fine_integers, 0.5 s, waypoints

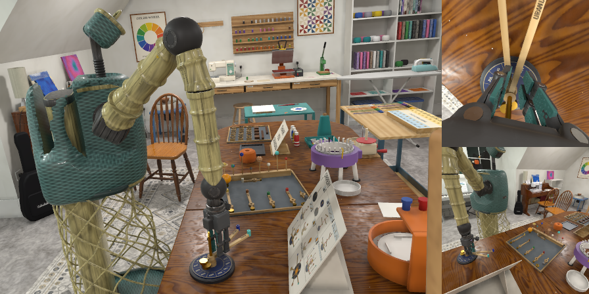R 369 -595 828, 0 -1 -100, 44 -90 1, 26. Base. Camera 132 -1646 1560, 24 92 -32, 96 -27 -8
36906,-59550,82834,30524,7029,21,2562,0,0,0

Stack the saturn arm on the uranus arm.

39468,-55073,85466,30107,8659,75,2561,0,5,0
